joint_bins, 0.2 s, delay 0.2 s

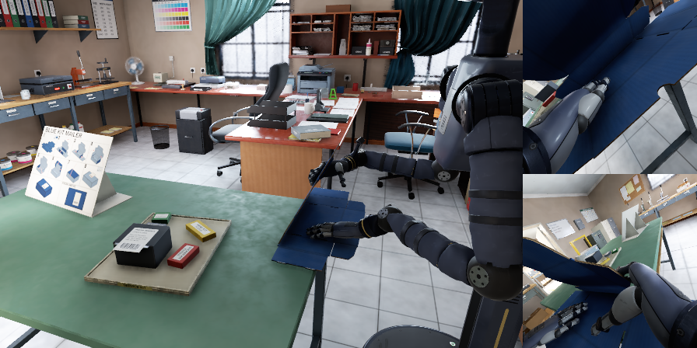R joints -7 13 8 99 91 -63 -10, 450 -143 926, -4 94 -33, 98 10 16, 96, tips 15 -12 123, 21 104 125, 4 106 125, -16 99 124, -29 105 102. L joints -10 27 -47 114 -29 -49 54, 370 75 784, 25 -6 -97, -94 22 -26, 29, tips 55 -104 74, 27 -143 97, 5 -153 102, -18 -145 97, -40 -123 85. Torso joints 780. Base. Camera 258 1043 1425, 33 -87 -37, -94 -35 -1

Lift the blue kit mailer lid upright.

143 134 120 129 107 130 194 255 128 128 128 128 128 128 128 128 128 130 130 127 128 128 128 128 128 128 128 128 128 128 38 128 128 128 128 128 128 128 128 128 128 128 128 128 128 128 128 128 128 128
